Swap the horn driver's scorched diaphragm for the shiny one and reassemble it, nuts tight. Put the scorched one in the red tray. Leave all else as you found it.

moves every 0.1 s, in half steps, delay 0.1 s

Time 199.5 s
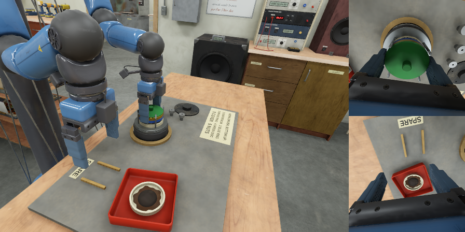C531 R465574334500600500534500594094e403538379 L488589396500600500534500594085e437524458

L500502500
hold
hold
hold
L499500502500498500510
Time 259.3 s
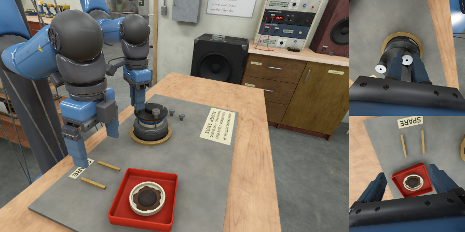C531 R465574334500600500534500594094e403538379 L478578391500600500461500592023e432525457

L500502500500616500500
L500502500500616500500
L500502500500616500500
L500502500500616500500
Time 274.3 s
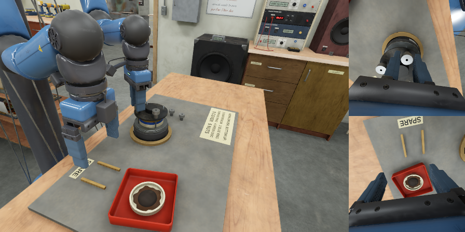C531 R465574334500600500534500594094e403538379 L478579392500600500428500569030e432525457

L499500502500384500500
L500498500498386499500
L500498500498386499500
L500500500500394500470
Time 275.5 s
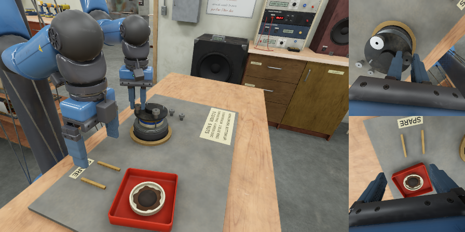C531 R465574334500600500534500594094e403538379 L478579391500600500401500517023e432525457

L502500501501616498500
L502500501501616498500
L502500501501614498500
L502500501501616498500
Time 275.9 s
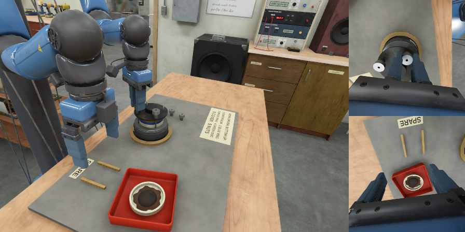C531 R465574334500600500534500594094e403538379 L478579391500600500451500587023e432525457

L502500501501616498500
L500500500499616497500
L500500500498616499500
L500500500500616500500
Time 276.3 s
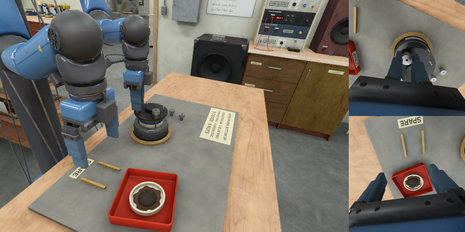C531 R465574334500600500534500594094e403538379 L478579392500600500537500593023e432525457

L500500500500614500500
L500500500500614500500
L500500500500616500500
L500500500500616500500
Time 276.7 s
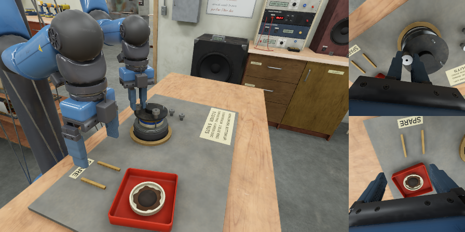C531 R465574334500600500534500594094e403538379 L478579392500600500595500530023e432525457

L500500500500616500500
L500500500500616500500
L500500500500616500500
L500500500500616500500
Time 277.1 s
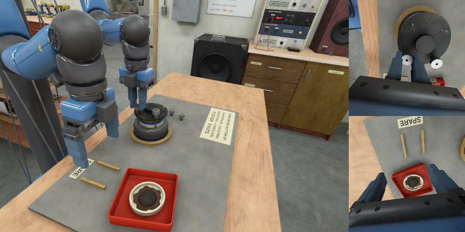C531 R465574334500600500534500594094e403538379 L478579392500600500583500444023e432525457

L500500500500614500500
L500500500500606500510
L500500500500566500507
L500500500500522500500
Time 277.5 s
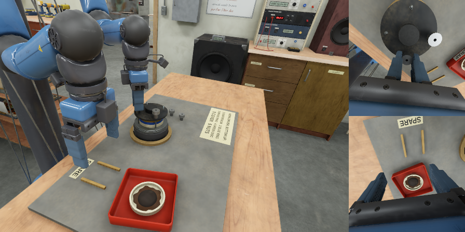C531 R465574334500600500534500594094e403538379 L478579392500600500525500403023e432525457

L500500500500504500500
hold
hold
L499498502500450500500
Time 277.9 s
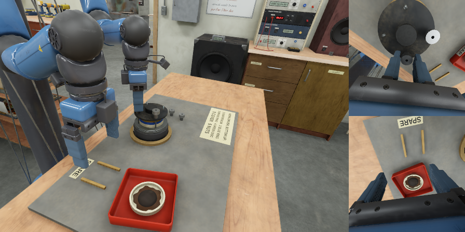C531 R465574334500600500534500594094e403538379 L478579391500600500523500403030e432525457

L499498502500400500500
L500500500500386500500
L500500500500386500500
L500500500500384500500
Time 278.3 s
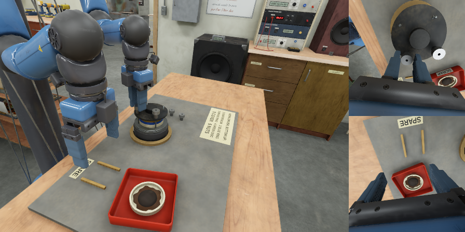C531 R465574334500600500534500594094e403538379 L478579392500600500587500451030e432525457

L500500500500384500500
L500498500500384500500
L500498500500384500500
L500500500500386500500
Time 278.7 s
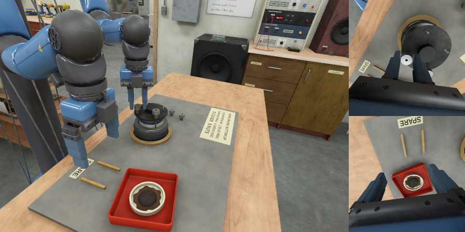C531 R465574334500600500534500594094e403538379 L478579392500600500593500537030e432525457

L499500502500386500500
L499500502500384500500
L500500500500384500500
L500498500498384499500
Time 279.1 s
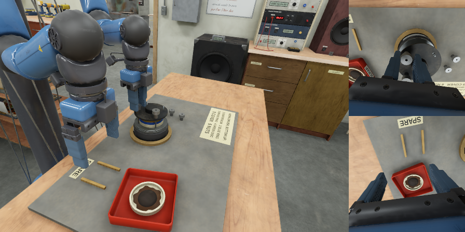C531 R465574334500600500534500594094e403538379 L478579392500600500530500595030e432525457

L500498500498384499500
L498500499500386500500
L500500500500386500500
L499500502500384500500
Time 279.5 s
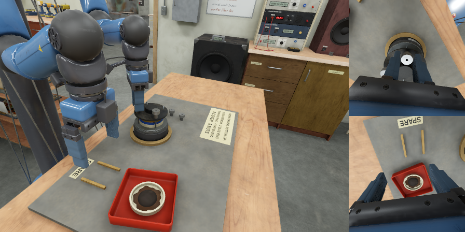C531 R465574334500600500534500594094e403538379 L478579392500600500445500584030e432525457

L499500502500384500500
L500498500500384500500
L500498500498384499500
L500500500498386499500
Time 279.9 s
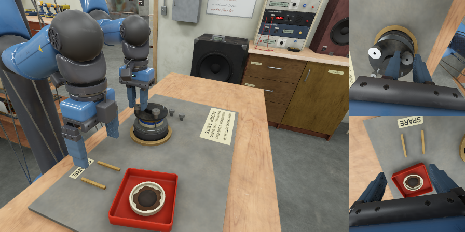C531 R465574334500600500534500594094e403538379 L478578392500600500400500509030e432525457

L500500500500394500470
L500498500500434500500
L500500500500478500500
L500500500500496500500
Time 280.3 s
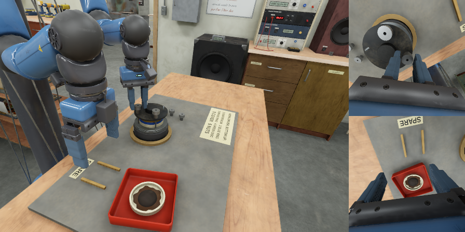C531 R465574334500600500534500594094e403538379 L478579392500600500409500459023e432525457

L500500500
hold
L500500500500510500500
L500500500500550500500
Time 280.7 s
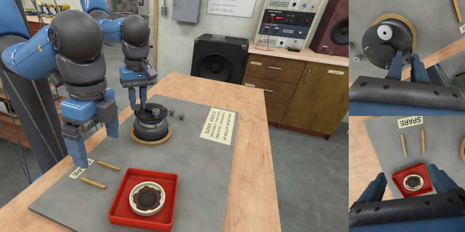C531 R465574334500600500534500594094e403538379 L478579392500600500408500461022e432525457

L500500500500592500500
L500500500500612500500
L500500500500616500500
L500500500500616500500
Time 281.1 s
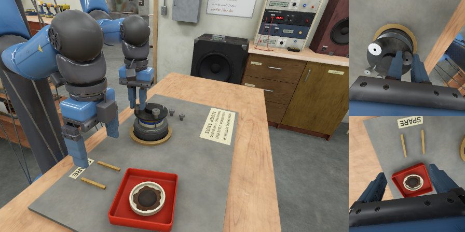C531 R465574334500600500534500594094e403538379 L478579392500600500408500539022e432525457

L500500500500614500500
L500500500500614500500
L500500500500616500500
L500500500500616500500
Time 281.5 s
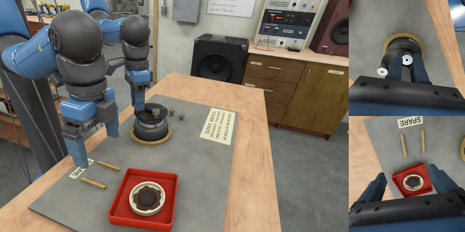C531 R465574334500600500534500594094e403538379 L478579392500600500471500596022e432525457

L500500500500616500500
L500500500500616500500
L500500500500616500500
L500500500500614500500
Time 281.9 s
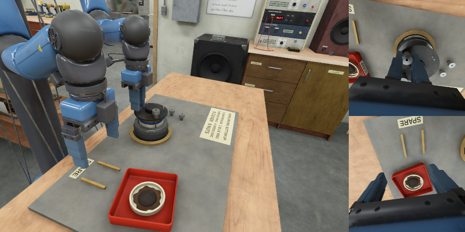C531 R465574334500600500534500594094e403538379 L478579391500600500557500582022e432525457

L500500500500616500500
L500500500500616500500
L500500500500614500500
L500500500500616500500
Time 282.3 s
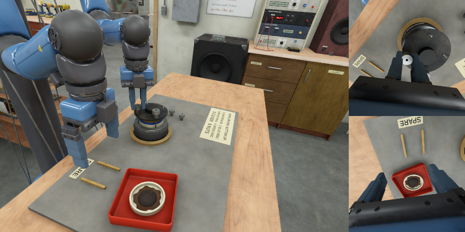C531 R465574334500600500534500594094e403538379 L478579391500600500600500508022e432525457

L500500500500616500500
L500500500500616500500
L500500500500614500500
L500500500500614500500
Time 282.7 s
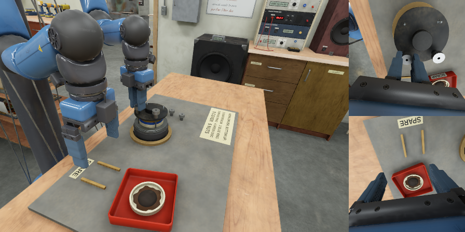C531 R465574334500600500534500594094e403538379 L478579391500600500569500428022e432525457

L500500500500616500500
L500500500500616500500
L500500500500608500510
L500500500500566500508
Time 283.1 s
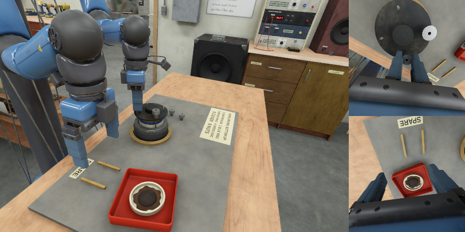C531 R465574334500600500534500594094e403538379 L478579392500600500489500401022e432525457

L500500500500522500500
hold
hold
hold
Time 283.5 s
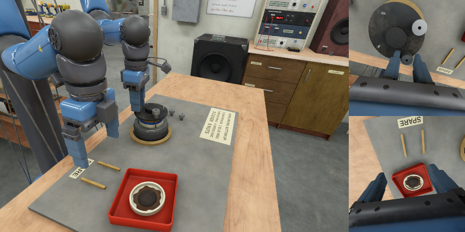C531 R465574334500600500534500594094e403538379 L478579391500600500480500402030e432525457

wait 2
L499498502500450500500
L499500502500402500500
L500500500500388500500
L500500500500386500500
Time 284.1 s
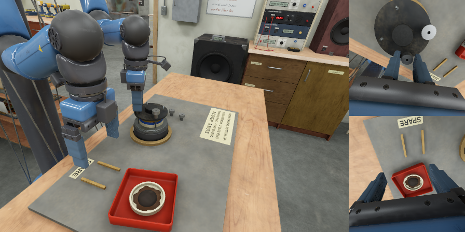C531 R465574334500600500534500594094e403538379 L478579392500600500527500404030e432525457

L500498500500384500500
L500500500500384500500
L500500500500384500500
L500500500500384500500
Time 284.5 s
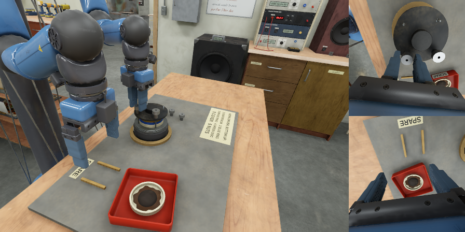C531 R465574334500600500534500594094e403538379 L478579392500600500592500461030e432525457

L500498500500384500500
L499498502500384500500
L499500502500386500500
L500500500500386500500
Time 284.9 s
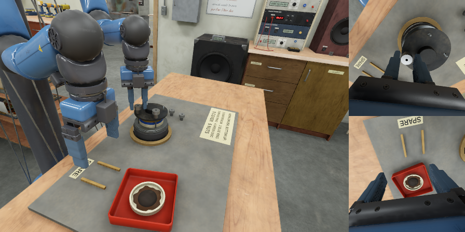C531 R465574334500600500534500594094e403538379 L478579392500600500588500547030e432525457

L500500500500384500500
L500500500500384500500
L500500500500384500500
L500498500500386500500
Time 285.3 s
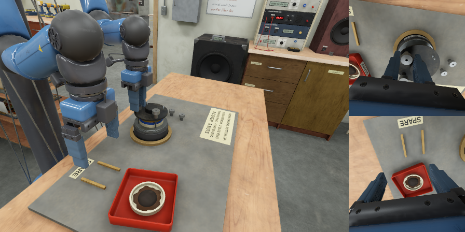C531 R465574334500600500534500594094e403538379 L478579392500600500519500598030e432525457

L499498502500386500500
L500500500498384499500
L500500500498384499500
L499500502500384500500
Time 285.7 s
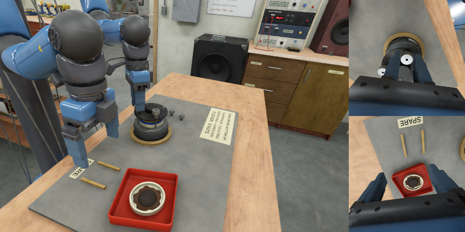C531 R465574334500600500534500594094e403538379 L478579392500600500436500577030e432525457

L499500502500384500500
L500498500500386500500
L500498500500386500500
L500500500500392500470
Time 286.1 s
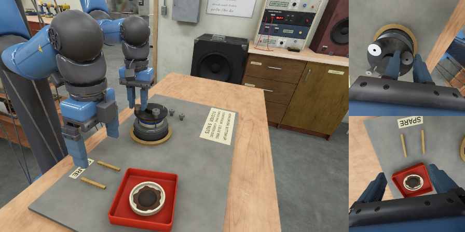C531 R465574334500600500534500594094e403538379 L478579392500600500401500488030e432525457

L500500500500434500500
L500500500500478500500
hold
L500498500498508499500
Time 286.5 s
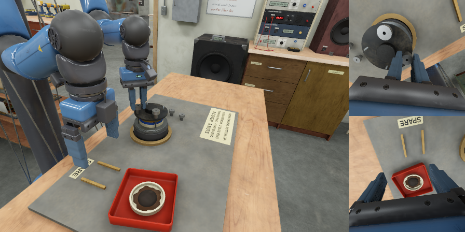C531 R465574334500600500534500594094e403538379 L478579392500600500409500459022e432525457

L500498500498546499500
L500498500500588500500
L500500500500604500500
L500500500500606500500
